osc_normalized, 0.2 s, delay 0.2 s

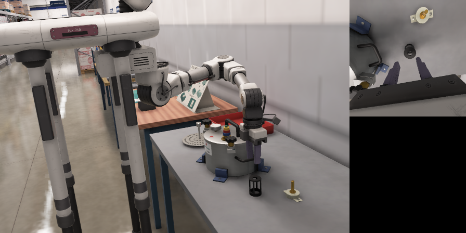R 526 -247 143, 0 0 -100, 0 -100 0, 44. Base. Camera -26 -1242 660, 25 92 -29, 95 -29 -9

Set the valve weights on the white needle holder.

[-0.011, 0.202, 0.185, 0.000, 0.000, 0.000, 0.21, 0.000, 0.000, 0.000]
